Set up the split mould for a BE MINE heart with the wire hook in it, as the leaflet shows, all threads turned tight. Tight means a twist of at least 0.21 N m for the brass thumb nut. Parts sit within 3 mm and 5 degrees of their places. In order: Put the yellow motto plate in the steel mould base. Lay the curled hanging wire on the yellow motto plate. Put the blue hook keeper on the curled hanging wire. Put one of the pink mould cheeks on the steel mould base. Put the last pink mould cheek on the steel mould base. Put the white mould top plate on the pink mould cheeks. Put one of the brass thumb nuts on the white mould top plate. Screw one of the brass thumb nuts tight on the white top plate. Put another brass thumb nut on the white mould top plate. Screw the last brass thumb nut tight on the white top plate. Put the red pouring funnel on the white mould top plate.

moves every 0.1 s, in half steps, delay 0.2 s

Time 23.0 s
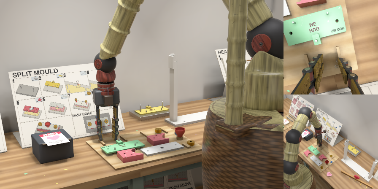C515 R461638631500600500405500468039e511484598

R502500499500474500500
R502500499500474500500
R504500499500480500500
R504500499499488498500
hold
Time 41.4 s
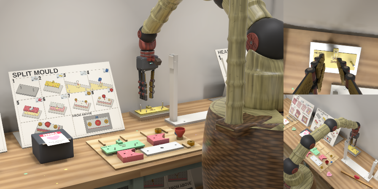C515 R498621717500600501580499559032e539494636

R512482388498512501500
R527490389498512501500
R537496388498512499500
R542496391498514499500
R547496394496514499500
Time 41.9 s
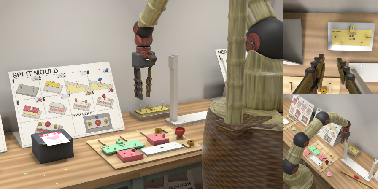C515 R498615690499600502586500551032e540476620

R552496396496514501500
R563500404498512501500
R574504413498512499500
R584516425498510499500
R585528435498510499500
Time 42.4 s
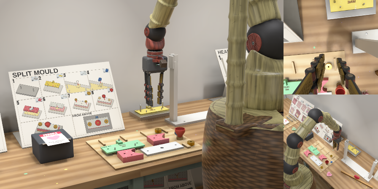C515 R511616663499600501592500540032e547463608

R574540448498508499500
R556544464498506499500
R533542479
R514534492
R503518497
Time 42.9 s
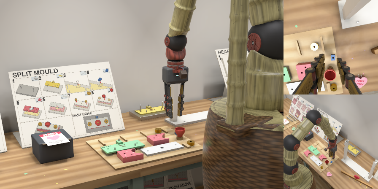C515 R528625649499600500594501533031e552465608

hold
hold
hold
hold
hold
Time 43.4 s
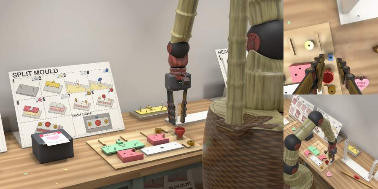C515 R529629649500600499594500533031e551466610

hold
R502498501
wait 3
R503508495502500499500
R502524493
R502540493
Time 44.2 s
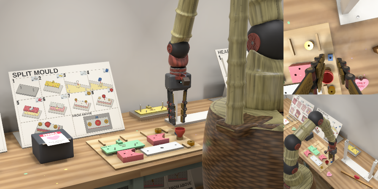C515 R529629649500600500594500533031e551467610

R501546498
R503540497
R503528497
R502512499
hold
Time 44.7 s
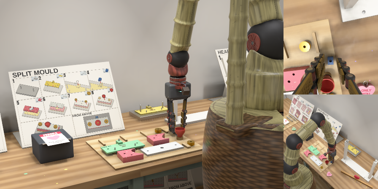C515 R529640648500600500594500534031e548474615

hold
R502496499501500502479
hold
hold
hold
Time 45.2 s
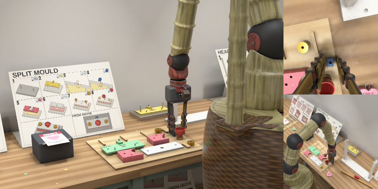C515 R529641648500600500594500534031e548475615

hold
hold
hold
hold
hold
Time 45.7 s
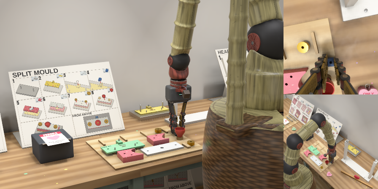C515 R529641648499600500594500534015e548475615

R501498498
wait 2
R502498499
R502494499
R502480499
R497464503
R481444514
R464436526
R440438543499498498500
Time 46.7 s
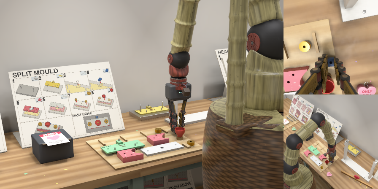C515 R529636649499600501594501534015e549470612

R424446559499494498500
R417456571500494500500
R423464578501494502500
R434472587501492502500
R445478596501492502500
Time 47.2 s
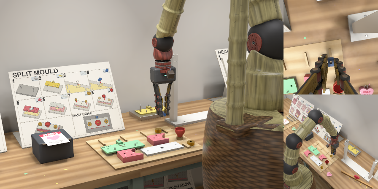C515 R511623663501600500593499537015e543469613

R457480605501494502500
R464478609501494502500
R475478612502492501500
R486484611502492501500
R497494614502494501500
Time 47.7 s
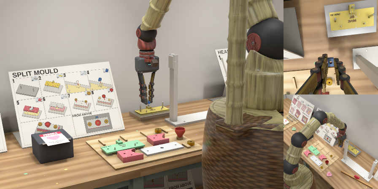C515 R498617689500600499591500542015e539480624

R507504613502494501500
R520518607502494501500
R524530593
R522544566502498501500
R514552540502498501500
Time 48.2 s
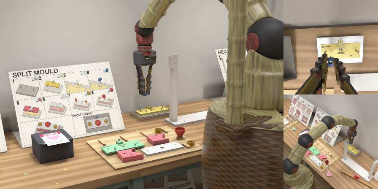C515 R499619718500600499588500547015e540498639

R507546517
R502534501
R501516496
hold
hold
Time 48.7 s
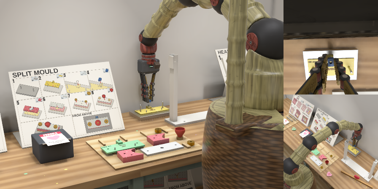C515 R502630726500600500588500548015e541509644

hold
hold
hold
R501496496
hold
hold
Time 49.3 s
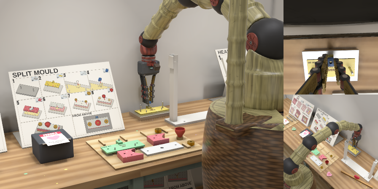C515 R502631726500600500588500548015e541509643

hold
R501498498
R501504498502498499500
R501508498502496499500
R501508498
R500506500
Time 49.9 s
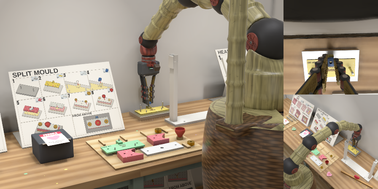C515 R502632726500600501587500550015e540509643

R501508498
R501508498
R501504498
R501496498
hold
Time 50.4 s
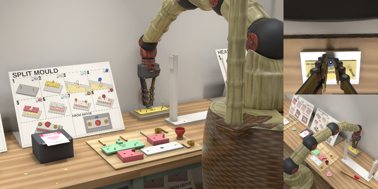C515 R502634726500600501587500550015e540511644

hold
hold
hold
hold
R501496498500500500512
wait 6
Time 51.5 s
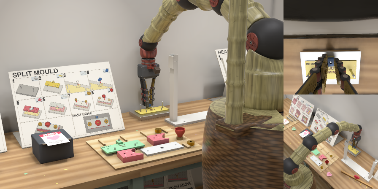C515 R502634726500600501587500550022e540511644

hold
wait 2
R501482498501500502540
R499466496501500502540
R495446491500500500540
R491438476500498500540
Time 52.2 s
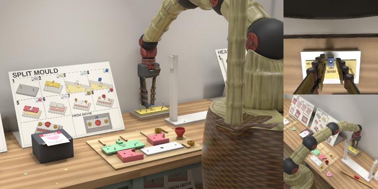C515 R502631726499600501587500550028e541508643

R477440453500490500540
R465448427500482500534
R463462407499478498500
R469470397499474498500
R484478392498470499500
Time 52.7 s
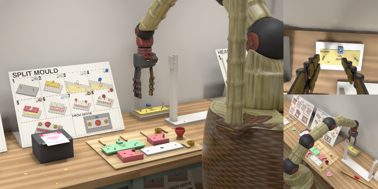C515 R495619712499600502581500559066e538492634

R499482392498468501500
R515490391498466501500
R524494392498466501500
R526498400498464501500
R523498411498462499500
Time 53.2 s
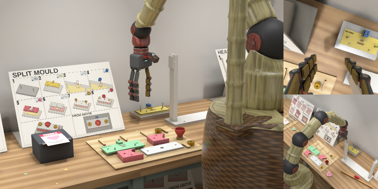C515 R495616684499600502561499580074e538476619

R521498425498462499500
R518498436498462499500
R518500442498462501500
R516498443498462501500
R517498440498462501500
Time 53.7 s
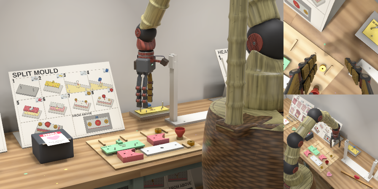C515 R500616665499600501530499595074e540468609

R517500440498462501500
R519502440500462500500
R519502438500462500500
R518502434499462498500
R519506432498464499500
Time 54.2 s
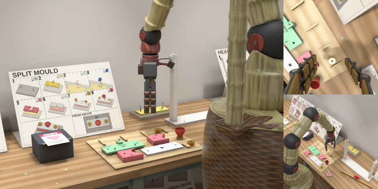C515 R503617649499600501496499600074e542463602

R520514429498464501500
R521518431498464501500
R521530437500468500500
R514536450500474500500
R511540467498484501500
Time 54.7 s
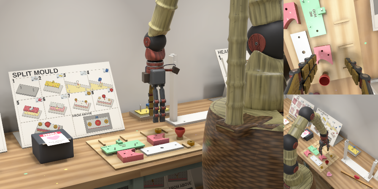C515 R508622632500600500465500594074e541461596

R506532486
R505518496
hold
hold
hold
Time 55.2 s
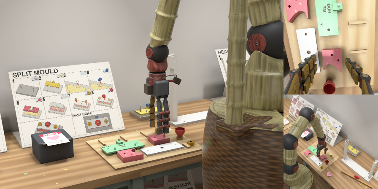C515 R509629628500600499458501591074e539465597

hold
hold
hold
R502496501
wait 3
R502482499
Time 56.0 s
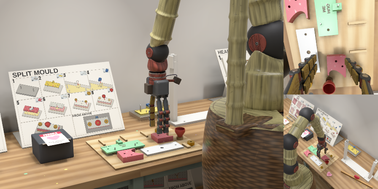C515 R509629628500600499458501591074e539465597

R502466501
R505448503
R511446507
R517462520
R521488533
R520524532501500498500
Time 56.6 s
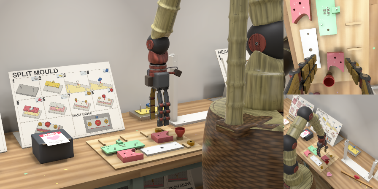C515 R510619629499600500458500591074e544459593

R515548521
R510552505
R504536501
R503516497
hold
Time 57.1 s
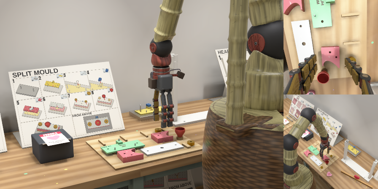C515 R513628635501600500458501591074e541465600

hold
hold
hold
R502510499
R504522499501500502500
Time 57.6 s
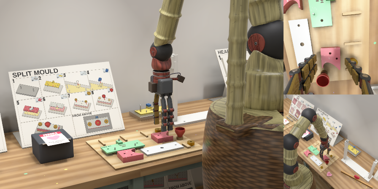C515 R513629635501600500458500591074e541466601

R504536499
R502542501
R504538499
R503526497
R502510499
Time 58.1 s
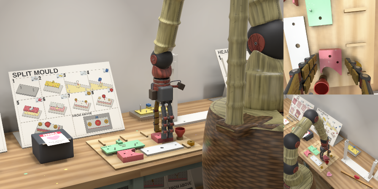C515 R513638635500600500458500591074e538473605

hold
hold
hold
R502498499500500500477
hold
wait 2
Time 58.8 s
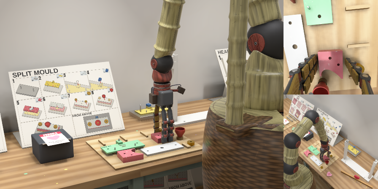C515 R513640635500600500458500591074e537474606

hold
hold
hold
hold
hold
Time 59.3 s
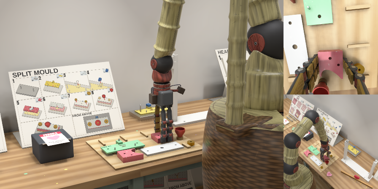C515 R513640635500600500458500591059e537474606

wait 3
R502480499500500500490
R499460504500502500500
R493440525500514500500
R487432548498530501500
R480438577498550501500
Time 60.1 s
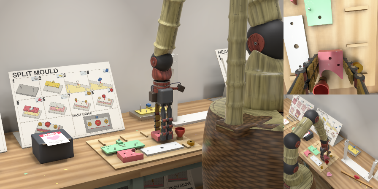C515 R513635635500600501459499591059e539469603

R475450595500566500500
R473464598500574500500
R473468592502576499500
R476472587502576499500
R479472582502576499500
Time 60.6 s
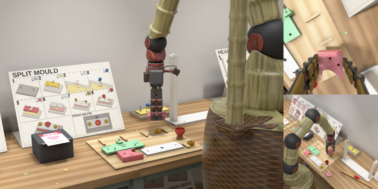C515 R507623657500600499510501599059e541469609

R480476579500578500500
R480476577500578500500
R483480574502578499500
R488482571502576501500
R494486564502576501500
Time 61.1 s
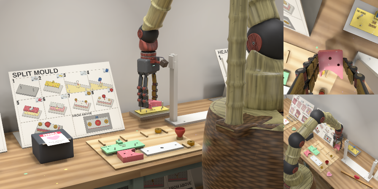C515 R501617678501600499572500570059e540474617

R500486563502578499500
R506488563500578500500
R513490563500576500500
R520494561500576500500
R525496563502578499500
